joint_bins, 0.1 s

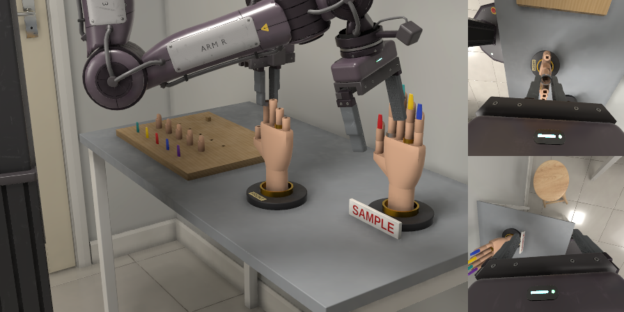R joints -3 2 17 114 13 -97 30, 449 -367 1024, 23 -8 -97, -85 -51 -16, 110. L joints 77 23 -105 92 -70 -13 84, 428 65 966, 0 0 -100, 97 25 0, 22. Torso joints 916. Base. Camera -64 -1261 1346, 28 90 -34, 95 -31 -2

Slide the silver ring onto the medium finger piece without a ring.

128 128 128 128 128 128 128 255 128 128 128 128 128 128 128 0 128 128 128 128
